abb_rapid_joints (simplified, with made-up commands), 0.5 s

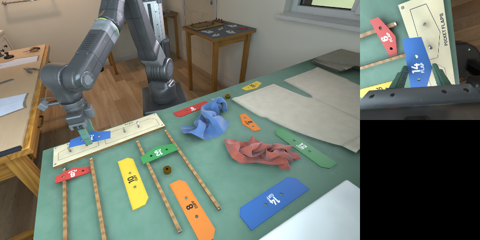R joints 29 33 83 0 64 -124, 461 -300 864, 0 0 -100, -100 -7 0, 57. Torso joints 323. Base. Camera 1024 -43 1302, -78 10 -61, 18 98 -8
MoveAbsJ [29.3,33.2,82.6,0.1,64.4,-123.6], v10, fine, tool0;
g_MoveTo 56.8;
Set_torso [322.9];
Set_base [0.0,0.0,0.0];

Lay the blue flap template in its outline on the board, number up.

MoveAbsJ [37.1,37.0,79.3,0.2,63.7,-142.7], v150, fine, tool0;
g_MoveTo 49.0;
